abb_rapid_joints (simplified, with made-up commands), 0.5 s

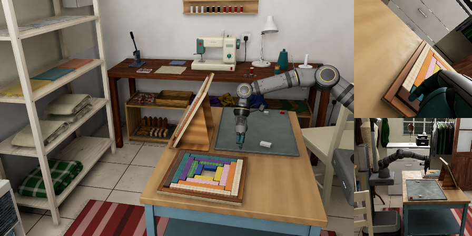R joints 36 54 46 67 -6 68 -83, 541 -4 70, -3 -12 -99, 16 98 -12, 17, tips 13 19 104, 13 61 105, 5 36 62. Torso joints 467. Base. Camera 539 1178 702, 21 -89 -40, -98 -21 -3
MoveAbsJ [35.7,54.2,46.1,67.4,-6.4,68.0,-82.6], v10, fine, tool0;
g_MoveTo 16.9;
Set_thumb [12.7,19.0,104.3];
Set_index [13.0,60.7,105.4];
Set_middle [4.8,36.4,61.8];
Set_torso [467.5];
Set_base [0.0,0.0,0.0];

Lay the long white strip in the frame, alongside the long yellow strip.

MoveAbsJ [52.6,57.1,45.5,69.4,0.1,83.9,-83.3], v300, fine, tool0;
g_MoveTo 17.1;
Set_thumb [12.8,19.5,104.3];
Set_index [12.9,60.0,105.4];
Set_middle [5.3,36.4,61.6];
Set_base [0.0,0.1,0.0];
